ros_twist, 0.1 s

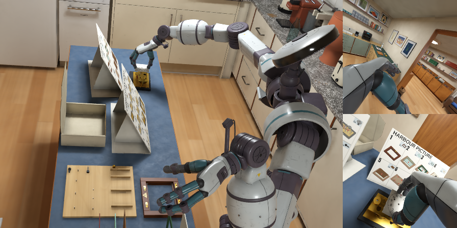R 670 -805 125, 1 1 -100, 99 13 1, 61, tips 20 18 153, 34 96 155, 9 101 154. L 469 636 610, 90 3 -44, -2 -99 -11, 119, tips 21 14 152, 30 -130 154, 6 -130 154. Base. Camera 520 1418 1396, -3 -81 -58, -99 -7 15

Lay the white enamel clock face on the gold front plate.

right_twist: {linear: {x: -0.002, y: 0.000, z: -0.015}, angular: {x: 0.00, y: 0.00, z: 0.00}}
right_gripper: {position: 0.046}
right_thumb: {thumb_x: 0.000, thumb_y: 0.000, thumb_z: 0.000}
right_index: {index_x: 0.000, index_y: 0.000, index_z: 0.000}
right_middle: {middle_x: 0.000, middle_y: 0.000, middle_z: 0.000}
left_twist: {linear: {x: 0.000, y: 0.000, z: 0.000}, angular: {x: 0.00, y: 0.00, z: 0.00}}
left_gripper: {position: 0.119}
left_thumb: {thumb_x: 0.000, thumb_y: 0.000, thumb_z: 0.000}
left_index: {index_x: 0.000, index_y: 0.000, index_z: 0.000}
left_middle: {middle_x: 0.000, middle_y: 0.000, middle_z: 0.000}
cmd_vel: {linear: {x: 0.000, y: 0.000}, angular: {z: 0.00}}
